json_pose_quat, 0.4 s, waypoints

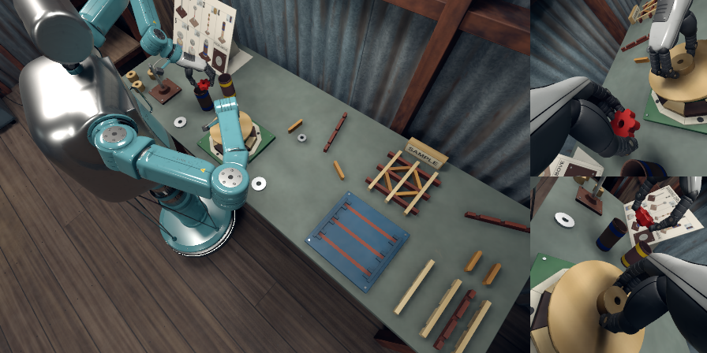R 368 -116 120, 1 0 -100, 26 96 0, 40, tips 15 18 124, 21 73 125, 4 73 125. L 366 57 194, 0 -1 -100, -90 43 0, 40, tips 15 -18 124, 21 -76 126, 4 -69 125. Base. Camera 217 -809 967, 15 44 -88, 85 -52 -12
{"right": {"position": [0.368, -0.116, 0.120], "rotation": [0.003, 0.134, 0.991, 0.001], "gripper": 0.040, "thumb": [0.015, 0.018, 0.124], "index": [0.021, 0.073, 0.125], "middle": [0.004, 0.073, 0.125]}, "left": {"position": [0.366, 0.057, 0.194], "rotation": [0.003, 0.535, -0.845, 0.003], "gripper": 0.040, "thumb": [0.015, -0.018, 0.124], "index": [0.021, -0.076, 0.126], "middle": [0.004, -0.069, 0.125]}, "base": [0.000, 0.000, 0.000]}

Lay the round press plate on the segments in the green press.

{"right": {"position": [0.368, -0.116, 0.116], "rotation": [0.001, 0.134, 0.991, 0.000], "gripper": 0.025, "thumb": [0.016, 0.037, 0.120], "index": [0.021, 0.061, 0.122], "middle": [0.004, 0.065, 0.123]}, "left": {"gripper": 0.025, "thumb": [0.017, -0.037, 0.121], "index": [0.021, -0.061, 0.123], "middle": [0.004, -0.065, 0.124]}}
